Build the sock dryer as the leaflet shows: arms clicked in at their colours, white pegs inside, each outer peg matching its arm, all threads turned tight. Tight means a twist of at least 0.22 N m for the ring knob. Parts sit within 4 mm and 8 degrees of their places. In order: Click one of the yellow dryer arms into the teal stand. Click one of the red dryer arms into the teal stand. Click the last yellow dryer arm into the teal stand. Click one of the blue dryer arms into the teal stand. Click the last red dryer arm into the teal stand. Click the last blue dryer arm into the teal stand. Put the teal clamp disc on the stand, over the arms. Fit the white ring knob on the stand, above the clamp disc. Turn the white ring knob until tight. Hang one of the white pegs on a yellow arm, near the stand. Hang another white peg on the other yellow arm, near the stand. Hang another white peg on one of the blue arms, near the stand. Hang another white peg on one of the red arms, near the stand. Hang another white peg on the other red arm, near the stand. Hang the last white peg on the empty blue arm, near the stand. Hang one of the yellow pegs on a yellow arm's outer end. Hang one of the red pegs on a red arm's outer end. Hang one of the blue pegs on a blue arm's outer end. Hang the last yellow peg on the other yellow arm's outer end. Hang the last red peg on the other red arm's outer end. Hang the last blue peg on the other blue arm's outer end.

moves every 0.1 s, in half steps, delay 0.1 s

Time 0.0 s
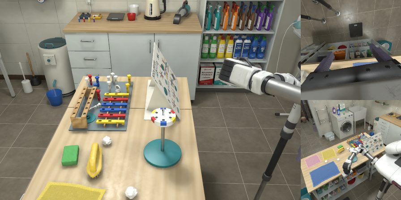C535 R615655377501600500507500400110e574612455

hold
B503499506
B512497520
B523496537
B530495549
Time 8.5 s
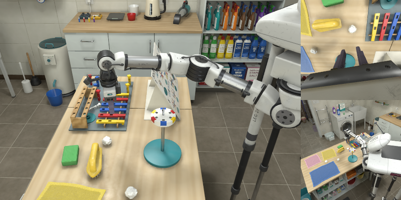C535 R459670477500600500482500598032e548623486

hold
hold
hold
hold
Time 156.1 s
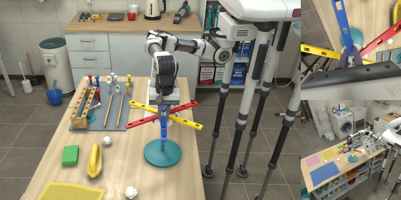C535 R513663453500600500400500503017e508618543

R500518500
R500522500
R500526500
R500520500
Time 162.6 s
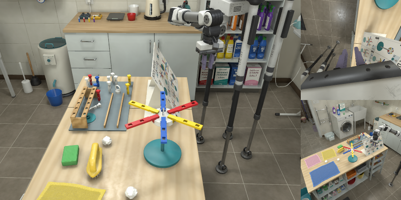C535 R567646527500600500404500472023e538610609

B499493503
B499497501
B500497501
B503493503
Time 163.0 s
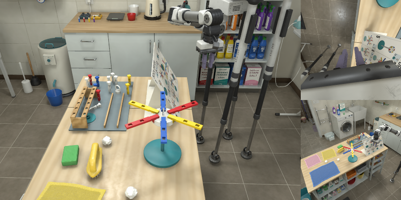C535 R568646529500600500404500471023e538610611

B505488505
B506482507
B508477509
B510473512
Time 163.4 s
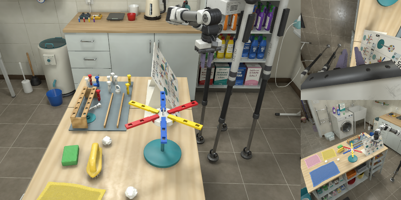C535 R566646532500600500405500469023e535610613

B512470513
B513466514
B514463515
B514461517
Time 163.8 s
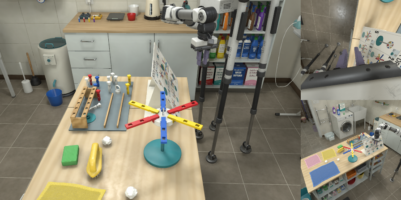C535 R562646539500600500406500466023e529610619

B515460518
B516458518
B516457518
B516457518
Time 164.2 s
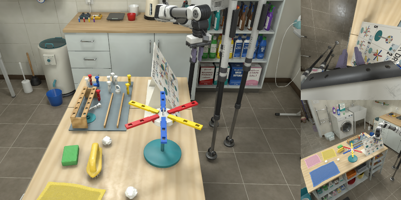C535 R557646548500600500408500461023e520610626

B516458518
B516460517
B515462516
B513464515
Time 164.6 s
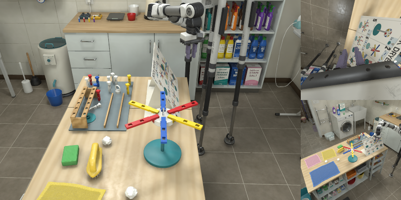C535 R551646557500600500410500456023e509610632

B512467514
B511471513
B510475511
B508479509
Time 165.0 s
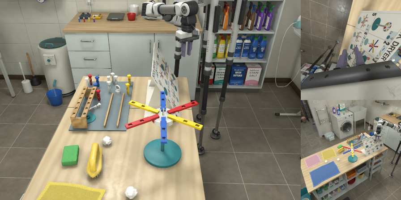C535 R547646563500600500412500452023e501610637

B506484507
B504489505
B502494502
B504497502
